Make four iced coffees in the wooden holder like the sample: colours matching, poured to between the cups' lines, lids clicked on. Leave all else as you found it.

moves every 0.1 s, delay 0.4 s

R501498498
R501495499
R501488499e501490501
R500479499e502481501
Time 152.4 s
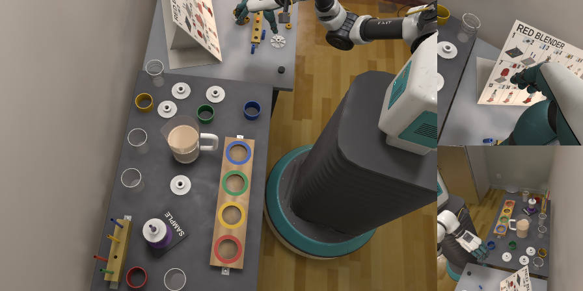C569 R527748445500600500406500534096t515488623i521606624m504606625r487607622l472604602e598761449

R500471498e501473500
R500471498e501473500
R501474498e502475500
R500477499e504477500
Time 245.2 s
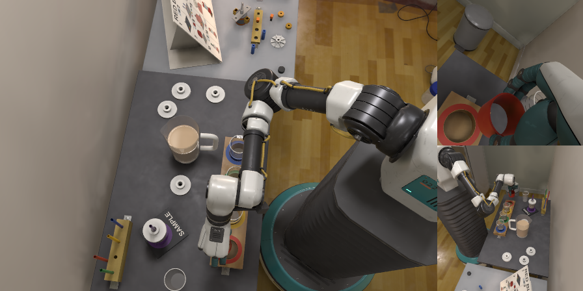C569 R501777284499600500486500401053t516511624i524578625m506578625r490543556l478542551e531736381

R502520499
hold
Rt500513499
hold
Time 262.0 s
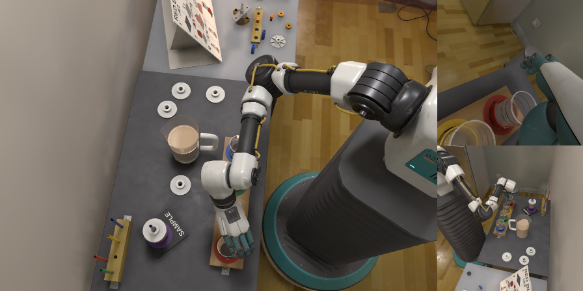C569 R511783301497600500543502410096t515464607i521630607m504630608r488631604l469625583e533736392

B447482505
B447482504
B450483504
B453484504
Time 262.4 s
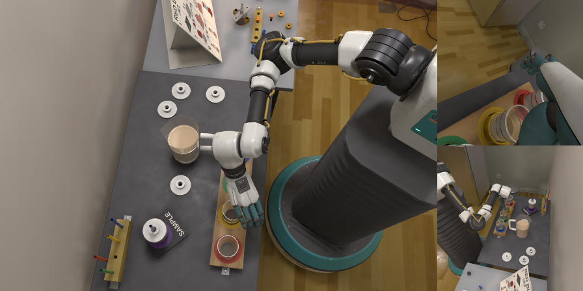C569 R518782322496600500544501410096t515464607i521630607m504630608r488631604l469625583e539736412

B457485504
B461486503
B467489503
B473491502
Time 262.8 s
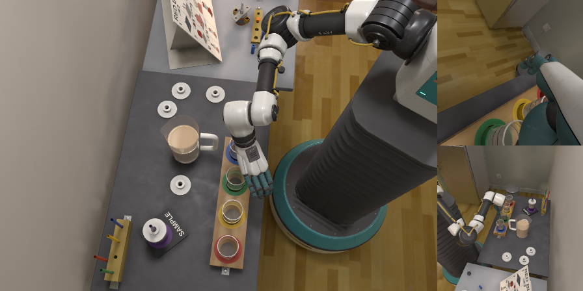C569 R524782341496600500545501411096t515464607i521630607m504630608r488631604l469625583e545737433

B480493502
B488496501
hold
hold
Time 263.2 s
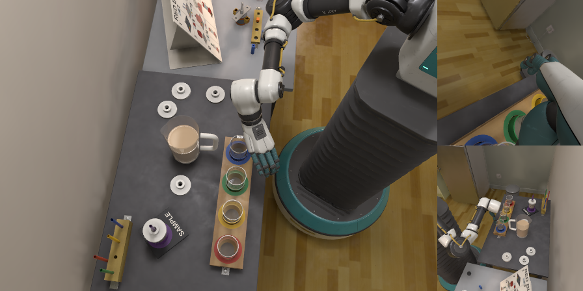C569 R530782358496600500546501411096t515464607i521630607m504630608r488631604l469625583e549737449

hold
R499497499500503500500t500505505i500495505m500495505r500495505l501496505 B500500500
R497495501500506500500
R491491500500512500500i500494505m500495504r500494505l501496505
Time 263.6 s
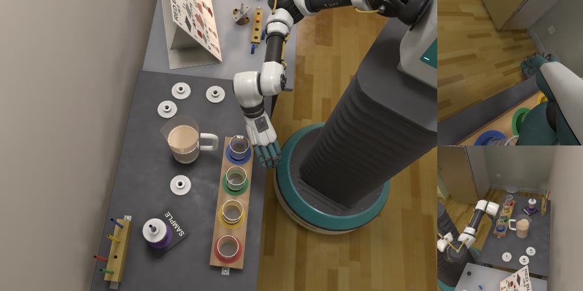C569 R531782362496600500547501411096t515464607i521630607m504630608r488631604l469625583e551737455

R486489498500516500500t500503503i500494504m500494504r500494504l502496504
R480489496500519500500t500503502l501497503
R476490494500520500500t500503502
R472491492500521500500i499500500m500501500
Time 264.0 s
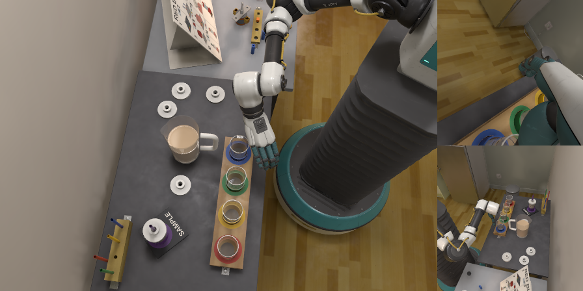C569 R530782362497600500542501409096t515468611i521626611m504626613r488627609l470622588e549735456

R469491491500521500500t500501500i500498501m500499500
R470492492500521500500i500500501m500500501
R473493493500521500500t500501501i500499501m500499501
R476493495500521501500t501500500i500501500
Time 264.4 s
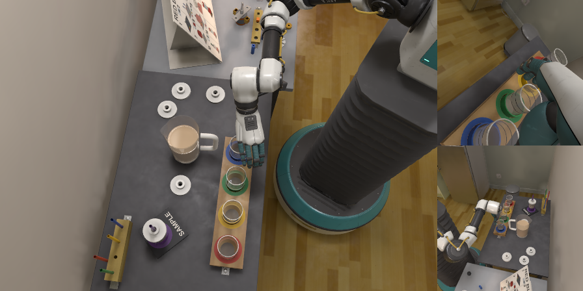C569 R522778361497600501517501402096t515471613i521621614m504621616r488622612l471618591e547731458

R479493496500520501500
R482493498500520500500
R485493498500521500500
R486493499500521500500m500500499
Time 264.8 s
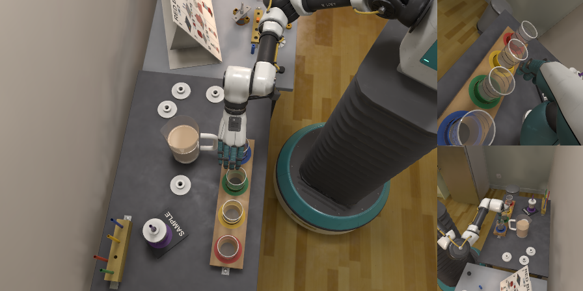C569 R510775358498600501489501401096t515472614i521620615m504621616r488622612l471618591e547734454

R487493499500521501500
R488493500500521501500
R490494500500521500500
R491493501500520500500
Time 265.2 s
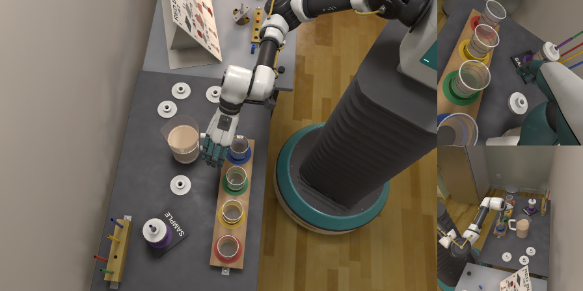C569 R503773357499600502462501407096t516472614i521621615m504621616r488622612l471618591e548738450

R491493501500520500500
R491493501500520501500
R491494501500521500500
R492494502500521500500
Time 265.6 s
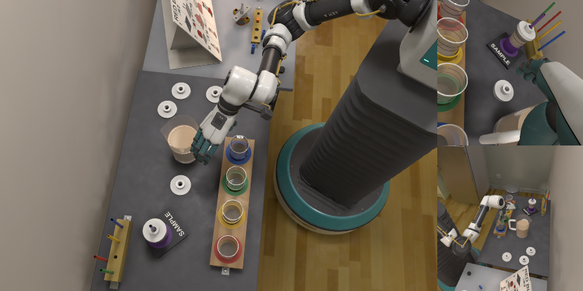C569 R499771358499600502440501420096t516472614i521621615m504621615r488622612l471618591e551743444

R492494502500521500500
R491494502501520501500
R490494502501520501500
R491495502500521501500
